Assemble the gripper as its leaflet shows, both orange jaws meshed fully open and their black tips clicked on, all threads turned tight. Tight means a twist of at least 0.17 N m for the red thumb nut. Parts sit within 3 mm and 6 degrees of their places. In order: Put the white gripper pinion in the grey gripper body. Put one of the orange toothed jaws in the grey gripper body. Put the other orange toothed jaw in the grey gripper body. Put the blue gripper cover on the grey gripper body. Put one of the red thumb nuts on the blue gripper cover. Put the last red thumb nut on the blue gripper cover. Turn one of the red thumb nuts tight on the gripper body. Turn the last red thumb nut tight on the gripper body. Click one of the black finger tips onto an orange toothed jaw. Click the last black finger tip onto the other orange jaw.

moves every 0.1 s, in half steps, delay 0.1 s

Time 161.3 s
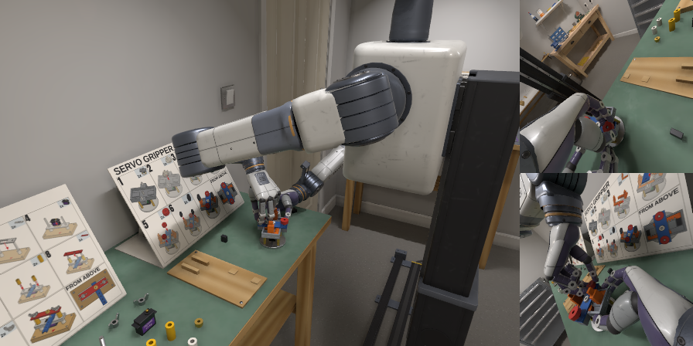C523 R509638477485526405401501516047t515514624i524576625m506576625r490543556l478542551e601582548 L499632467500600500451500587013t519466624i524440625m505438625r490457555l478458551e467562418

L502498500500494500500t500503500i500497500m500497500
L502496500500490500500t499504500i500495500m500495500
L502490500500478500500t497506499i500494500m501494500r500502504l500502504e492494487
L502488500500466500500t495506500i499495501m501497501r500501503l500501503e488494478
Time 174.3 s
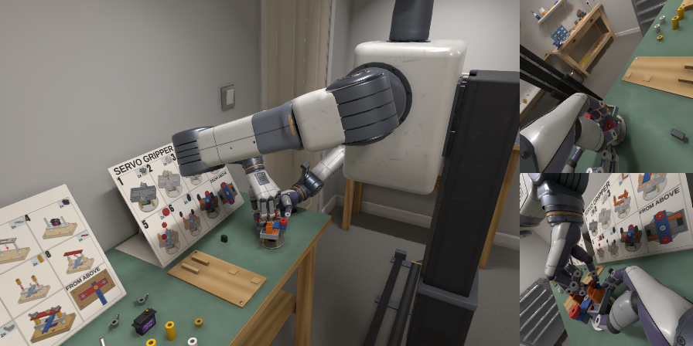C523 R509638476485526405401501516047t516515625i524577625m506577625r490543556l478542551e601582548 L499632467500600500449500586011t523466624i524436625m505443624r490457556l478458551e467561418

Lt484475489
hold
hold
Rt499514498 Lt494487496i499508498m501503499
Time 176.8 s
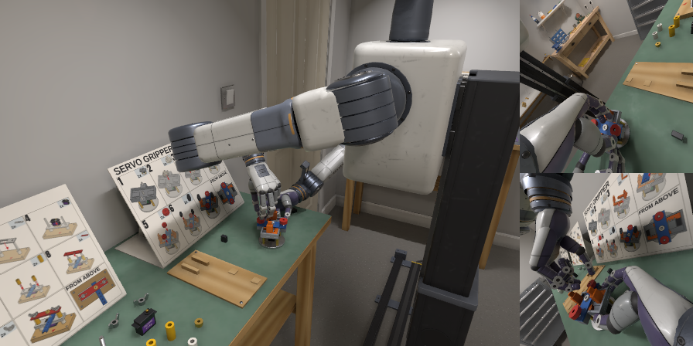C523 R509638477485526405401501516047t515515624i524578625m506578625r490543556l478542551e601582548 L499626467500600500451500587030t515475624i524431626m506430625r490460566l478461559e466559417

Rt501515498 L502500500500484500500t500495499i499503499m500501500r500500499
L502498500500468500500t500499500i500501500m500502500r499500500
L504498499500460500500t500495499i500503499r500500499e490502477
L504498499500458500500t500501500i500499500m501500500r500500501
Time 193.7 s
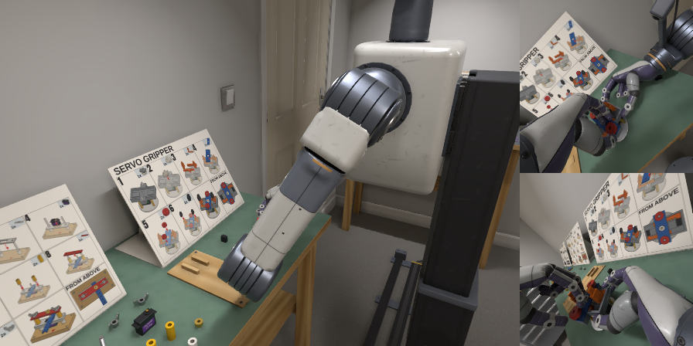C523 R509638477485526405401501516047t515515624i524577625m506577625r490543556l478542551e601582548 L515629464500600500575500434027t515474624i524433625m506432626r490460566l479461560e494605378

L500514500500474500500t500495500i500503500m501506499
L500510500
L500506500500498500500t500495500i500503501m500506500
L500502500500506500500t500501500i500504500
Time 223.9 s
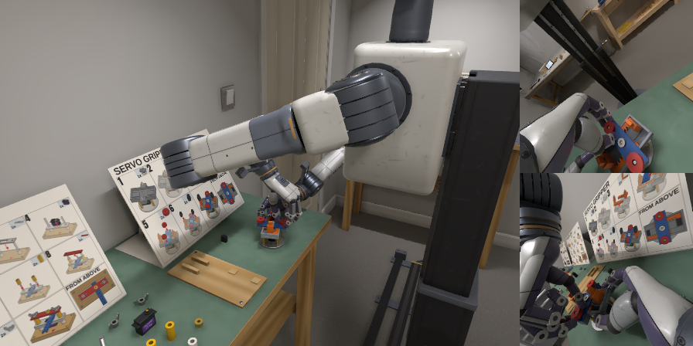C523 R509638477485526405401501516047t515515624i524577625m506577625r490543556l478542551e601582548 L516632464500600501416500555016t516470624i524439626m505440624r490460561l479460555e465563410

L500500500498544500500t502474490i498516494r500499497l500499498
L500500498500520502500t501477492i498515495m500507497r500499497l500499498
L500500498500510500500t501480493i497513495m500505497
L500500500500508500500t501478492i497515495m500507497r500499498l500499499
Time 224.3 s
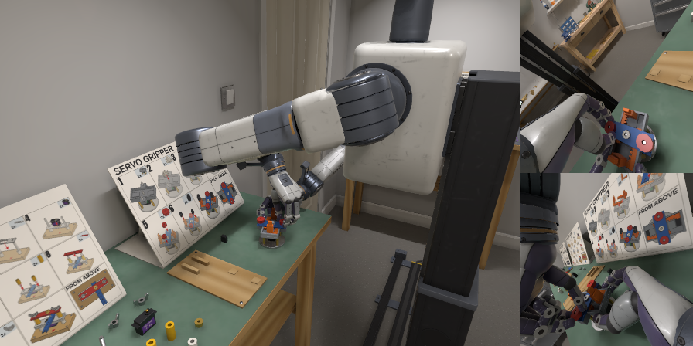C523 R509638477485526405401501516047t515515624i524578625m506577625r490543556l478542551e601582548 L516632464500600500442500582014t516469624i525439626m506441624r490459558l479459552e468562419

L500500500500508500500t501475490i497516494m500508496l500499499
L500500500500508500500t502474490i497517494r500499499e502490510
L500500500500508500500i496517493r499498499e502490510
L500500500500508500500
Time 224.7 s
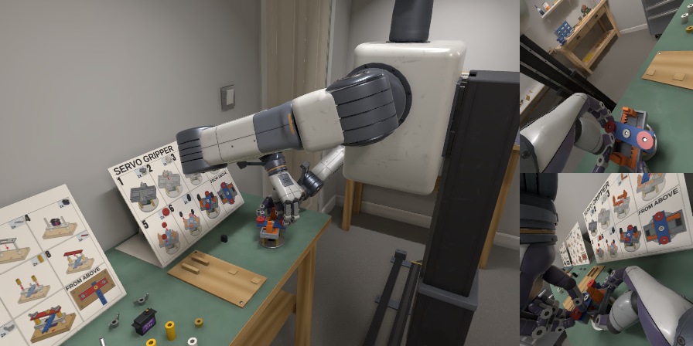C523 R509638477485526405401501516047t516515624i524578625m506577625r490543556l478542551e601582548 L516632464500600500447500585014t516469624i525439626m506441624r490458556l478458551e468561420

Rt500513498i499493499m500494498 L500500500500510500500
hold
hold
Rt500515498i499492499 Lt501475491i498517494
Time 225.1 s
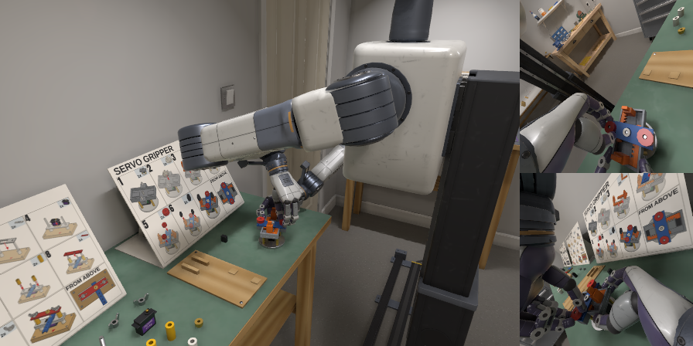C523 R509638477485526405401501516047t515515624i524577625m506577625r490543556l478542551e601582548 L516632464500600500451500587014t516469624i523439626m506442624r489457556l478458551e469561422

Rm500494499 L500500500500498500500t500488497i499508498m500504499
L500498500500496500500t500501500i499500500m500499500
L500498500500494500500t500502500i499498500m500498500
L500496500500490500500t500504500i500496500m500496500
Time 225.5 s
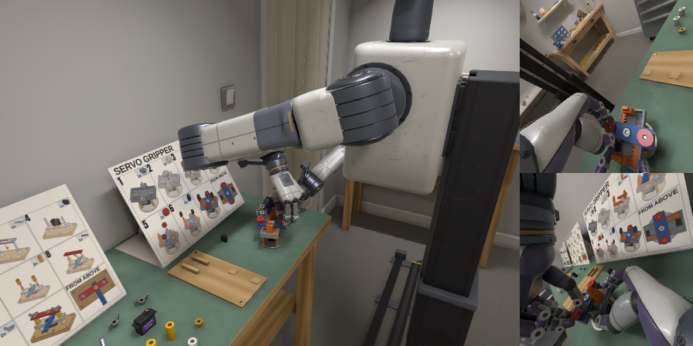C523 R509638477485526405401501516047t515515624i524577625m506577625r490543556l478542551e601582548 L516632464500600499450501587016t516470624i523438626m506441625r489457556l478458551e469561422

L498492500500478500500t500504500i500494499m500494500r500502502l500501502
L498488498500464500500t500504500m500494500r500501504l500501503
L498490498502450500500t500501500i500498500m500496501r500502507l501502506
L500496498502440500500m500498501l501501504
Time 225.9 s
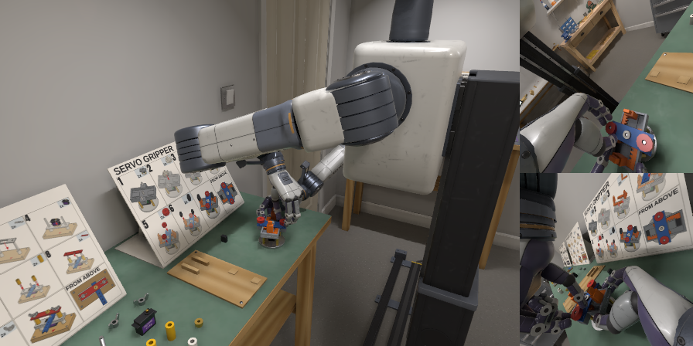C523 R509638477485526405401501516047t515515624i524577625m506577625r490543556l478542551e601582548 L516630464500600499438500579026t516475624i523432625m506435624r490458558l478459553e467561418

L500500498500434500500r500500504l500500503e481508444
L500500500500436500500r500500502l500500502
L500498500500458500500r500500502
Rt500514498i500493499
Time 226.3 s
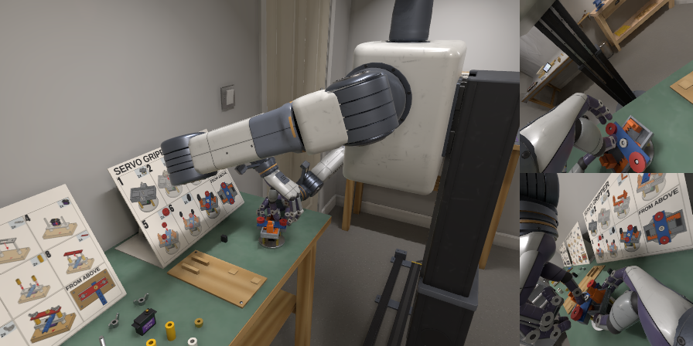C523 R509638477485526405401501516047t515515624i524577625m506577625r490543556l478542551e601582548 L515630464500600500411500547027t516474624i523432626m506433625r490459564l478460557e463563408

Lr500500501l501500501
Lr500501501
hold
L500506500500492500500l500501501
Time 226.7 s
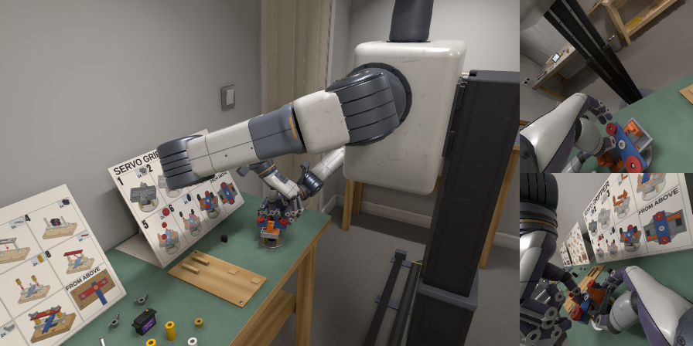C523 R509638477485526405401501516047t515515624i524577625m506577625r490543556l478542551e601582548 L515630464500600500408500539027t516474624i523432626m506433625r490459565l479460559e463563406

L502514502500476500500
L502516502500472500500t499490500i501506500m500505500
hold
Lt500495500i500507500m500505500
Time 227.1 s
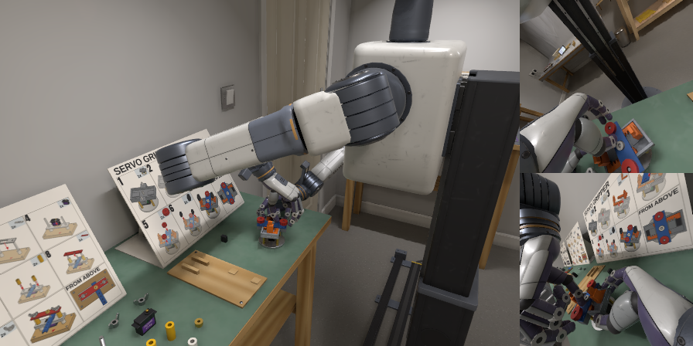C523 R509638477485526405401501516047t515515624i524577625m506577625r490543556l478542551e601582548 L516632464500600499404500528024t515473624i524433626m506434625r490460566l478461560e463565403

Lt500503500i500502500m500505500
L502502500500500500500t501489497i499507498m500504498l501499499
Rt501513498i499493499 Lt502477492i498511496m500508496r500500497l501499497
Lt503468487i497514494m500510494
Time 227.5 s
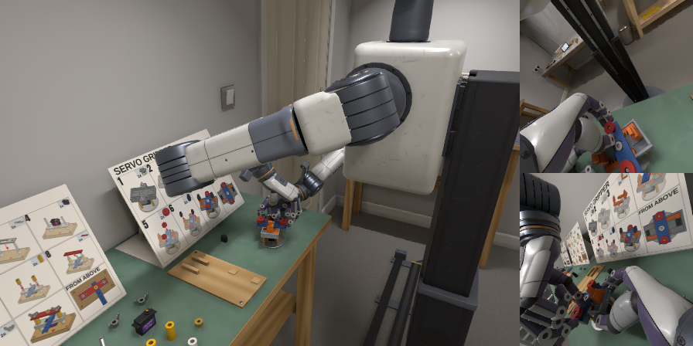C523 R509638477485526405401501516047t515515624i524577625m506577625r490543556l478542551e601582548 L516632464500600500403500526017t515471625i524438626m506440625r490460566l478461559e463565402

Lt504470488r500500497l501500497
L500500500500520500500t503474490i498513495m499509496r500500497l501500498
L500500500500556500500t504473489i498515495m499510496l500500498e511490551
L502500500500584500500t504472489r500500497l500500498
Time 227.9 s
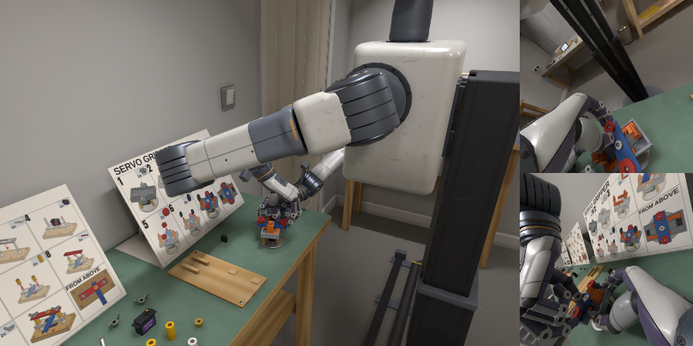C523 R509638477485526405401501516047t515515624i524577625m506576625r490543556l478542551e601582548 L516632464500600500405500530014t515468624i524438625m506440624r490460562l479460556e463565403

L502500500500596500500t502472489i497516495l500500498
L500500500498580500500t499472489i497516494r500499497l500499498e523484567
L500500500498548500500
L498500498500520500500t493474489m500505497r500499498l500499498
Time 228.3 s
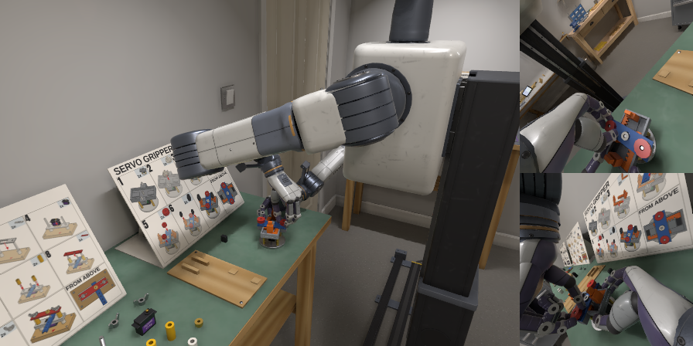C523 R509638477485526405401501516047t516514624i524577625m506576625r490543556l478542551e601582548 L516632464500600500435500576012t522467624i524437626m505443624r490460559l479460553e467562417

L500502498500510500500t491476490m500505498r500499498
L500500498500508500500t491477491m501504498l500499499
L500500500500510500500t490477491i498516495m501504498r500499499l500499499
L500500500500510500500t490478491i498515495r500498499
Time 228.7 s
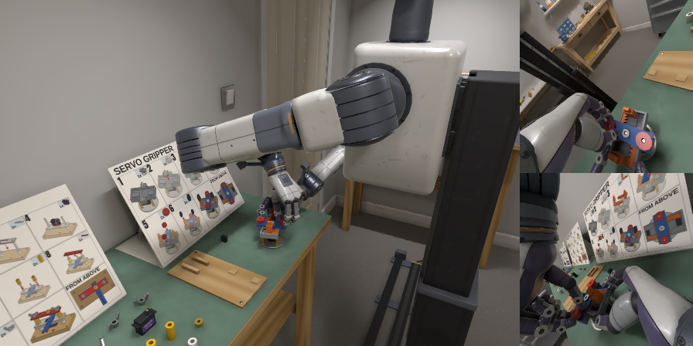C523 R509638477485526405401501516047t516514624i524577625m506576625r490543556l478542551e601582548 L516632464500600500444500583012t522466624i524437626m505442624r490459556l478459551e468561420

Rt499515498m501496499 L500500500500510500500t489478491
L500502498500508500500
L500502500500508500500
L500500500500508500500t490479491i497514495m500504498
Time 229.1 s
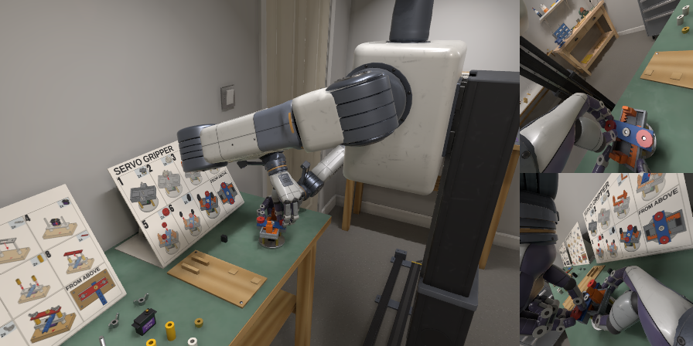C523 R509638477484526405401501516047t516514624i524577625m506576625r490543556l478542551e601582548 L516632464500600500449500586013t519467624i525437626m506442624r490457556l478458551e469561421

hold
hold
Lt491476490i497516494m501506497
Rt499514498 Lt491474489i497517494m501507497
Lt496481493i498513496m500505498
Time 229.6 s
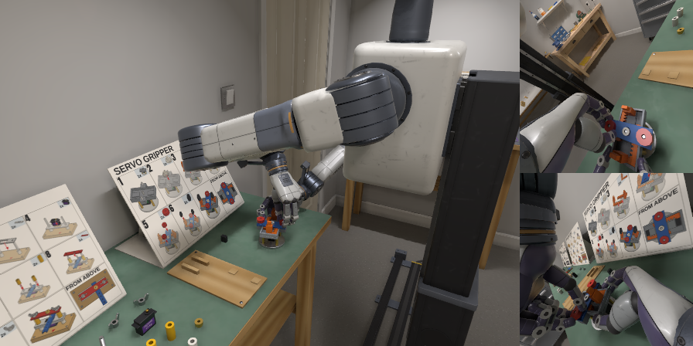C523 R509638477484526405401501516047t516514624i524577625m506576625r490543556l478542551e601582548 L516632464500600500451500587013t518467624i524436626m505441624r490457556l478458551e469561422

L502500500500498500500t497493498i500504499m500502499
L502500500500496500500t500501500i500499500m500499500
L500498498500494500500t499503500i500497500m500496500
L500498498500492500500t499505500i499495500m500494500
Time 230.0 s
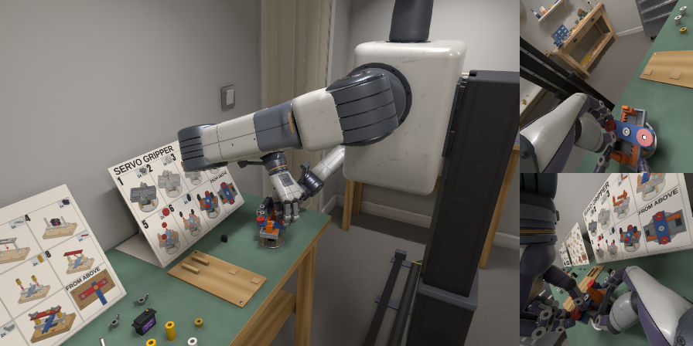C523 R509638477484526405401501516047t515514624i524577625m506576625r490543556l478542551e601582548 L516632464500600500449500586016t520469624i525435626m505441624r490457556l478458551e469561421

L500492498500480500500t497505500m500492501r500502504l501502504
L499488496500466500500t496504500i500498500m501493501l500501503
L497490496500450500500t497502500m501497501r500502507l501502506e478498455
Rt500515499m500495499 L498496498500438500500i500501499l500501503
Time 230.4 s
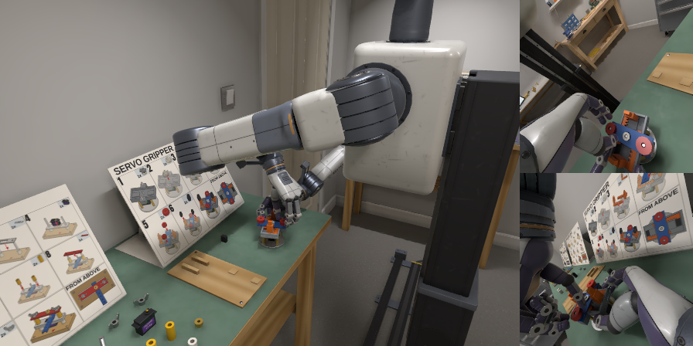C523 R509638477485526405401501516047t515515624i524577625m506577625r490543556l478542551e601582548 L516630464500600500436500576028t516474624i524431626m506432625r490459559l478460554e467561418

L498500500502434500500r500500504l500500503
L500500500502438500500r500500502l500500502
L500500500500458500500r500500502l501501502
Rt500513498 Lr500500502l501501502
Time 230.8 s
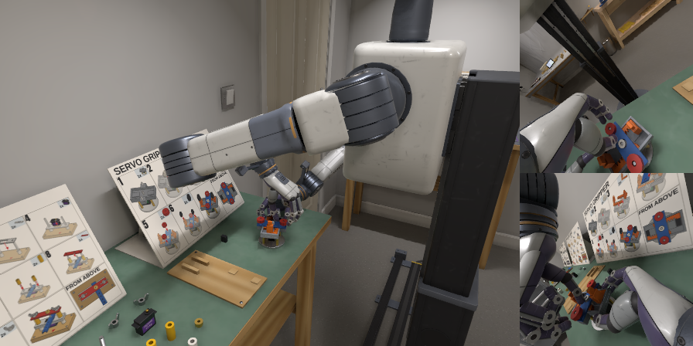C523 R509638477485526405401501516047t515515625i524577625m506577625r490543556l478542551e601582548 L515630464500600500410500543028t515475624i524432625m506432625r490459564l478460558e463563407

Rt500512498i499494500m500495499
Rt500511498
Rm500496499
L500504500500492500500
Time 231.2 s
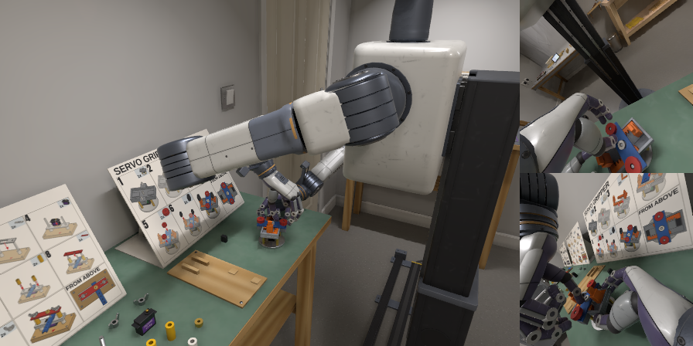C523 R509638477485526405401501516047t515515624i524578626m506577625r490543556l478542551e601582548 L515630464500600499408500540028t515475624i524432625m506432625r490459566l479461559e463563406

L500510500500476500500
L502512502502472500500t500495500i500510500m500505500e496506476
L500508500502482500500e495500485
Rt501512499i499493499m500494499 Lt500495500i500505500m500505500
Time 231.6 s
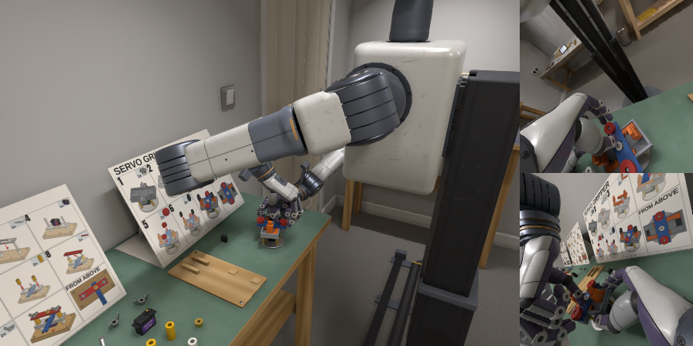C523 R509638477485526405401501516047t515515624i524578626m506577625r490543556l478542551e601582548 L516632464500600500404500527022t515473625i524437625m506435625r490459566l479461559e463564403

Lt499500500m500505500
Lt500495498i499503499m500502499
Lt501484495i498509497m500506497r500500498l500499498
Lt502479493i498511496m499508496r500500497l501500497
Ll501500497
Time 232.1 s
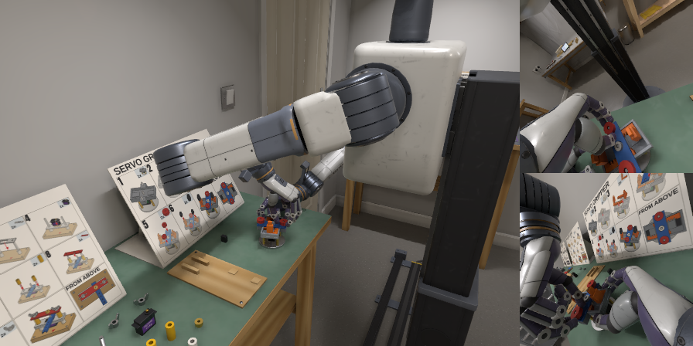C523 R509638477485526405401501516047t515515625i523577626m506577625r490543556l478542551e601582548 L516632464500600500403500526017t515471624i524439625m506438625r490459566l479461559e462564402

Rt500511498i500494499m501496498 L502500502500520500500i498511497r500500497l501500497
L502500502500554500500r500500497
Rt500511499m501496499 L502500502500584500500t501480493i498512496m500508496l500500498
Rt501514498i499494499m500495499 L500500502498596500500t500477492i498514495m500509496r500500497l500500498e527482587
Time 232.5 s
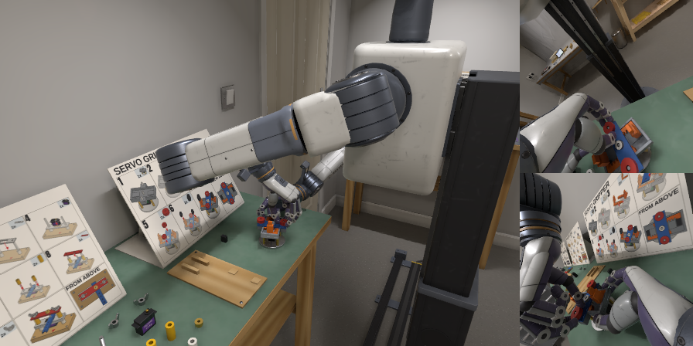C523 R509638477485526405401501516047t515515624i524577625m506577624r490543556l478542551e601582548 L516632464500600500408500540016t517470624i524439626m505440625r490460561l479461555e463564406

Rt501517498i499492499m500494499 L500500500498580500500t499474490i498516493l500500498
L500500500500548502500i497518493r500499497l500499498
Rt500516498 L500500498500522500500t497475490
Rt500515498i499493499 L500500498500510500500t495476491l500499499
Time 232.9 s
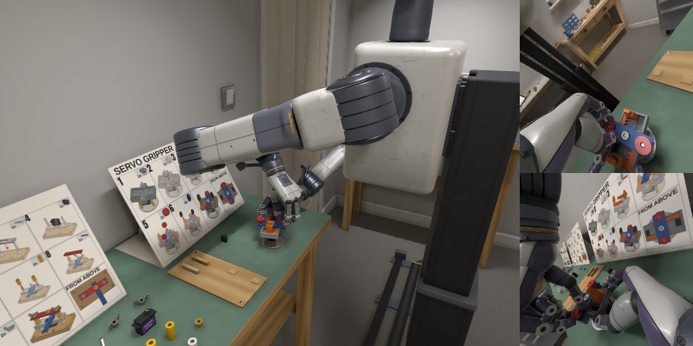C523 R509638477485526405401501516047t515515625i524577625m506577625r490543556l478542551e601582548 L516632464500600500440500580012t520468624i525439625m505442624r491459558l479460553e467561418

L500500500500508500500r499499499l500499499
Rt500513498m500495499 L500500500500508500500
Ri499494499m500496499 L500500500500510500500
L500500500500510500500t493476490r500499499l500499499
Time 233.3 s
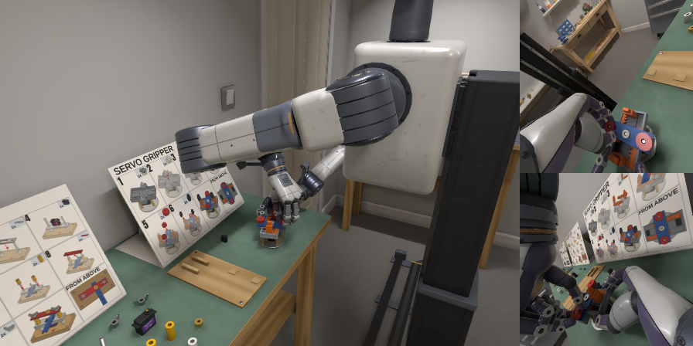C523 R509638477485526405401501516047t515515625i524577625m506576625r490543556l478542551e601582548 L516632464500600500445500584012t520468624i525439626m505442623r490458557l478459551e468561420

L500500500500510500500
L500500500500510500500
Rt500515498i500493500m500495499
Lt492476490m501505498
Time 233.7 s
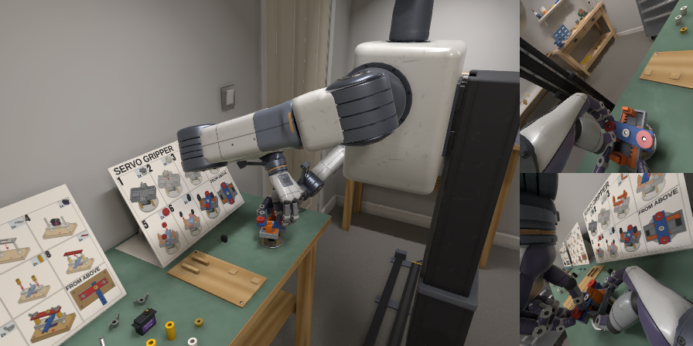C523 R509638477485526405401501516047t515514625i523577625m506576624r490543556l478542551e601582548 L516632464500600500450500587012t520468624i525439626m505443623r490457556l478458551e469561421

hold
Lt491476490
Rt499514498i499494499m501496499
Rt499513498 Lt495483494i497514495m500504498
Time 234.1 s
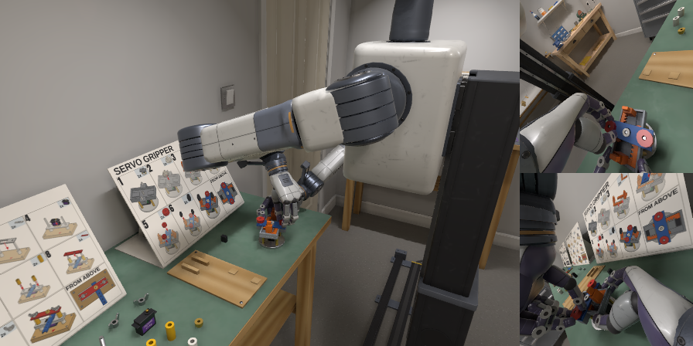C523 R509638477484526405401501516047t515514625i524577626m506576624r490543556l478542551e601582548 L516632464500600500451500587013t519468624i525438626m505442624r490457556l478458550e469561421

Rt499512498i499495499m500497499 L500500500500500500500t498494498i499505498m500501499
Rm500497500 L500500500500496500500t501501500i500499500m500499500
Rt499513498i500494499m500496499 L500498498500494500500t500503500i500497500m500497500
Rt499515498i500492499m500494499 L500496498500492500500t499504500i500495500m500495500
